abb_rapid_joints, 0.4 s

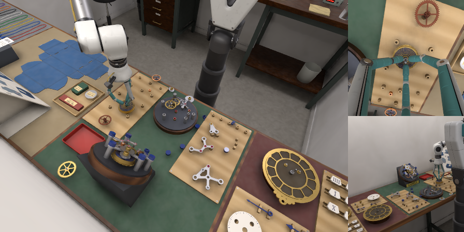R joints 81 57 -106 105 -102 68 -21, 431 -236 916, 0 0 -100, -30 -96 0, 14, tips 0 -13 199, 12 7 199, -12 7 200. Torso joints 504. Camera 827 175 1547, -56 -25 -79, -50 86 8
MoveAbsJ [80.8,57.0,-106.4,105.4,-102.3,68.5,-21.3], vmax, fine, tool0;
g_MoveTo 14.2;
Set_thumb [0.0,-13.4,199.4];
Set_index [11.5,6.7,199.4];
Set_middle [-12.1,6.7,199.6];
Set_torso [503.9];

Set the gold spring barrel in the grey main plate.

MoveAbsJ [80.4,56.8,-106.5,105.0,-102.6,68.0,-21.3], vmax, fine, tool0;
g_MoveTo 10.8;
Set_thumb [0.0,-11.5,199.9];
Set_index [9.9,5.8,199.6];
Set_middle [-9.8,5.2,199.8];
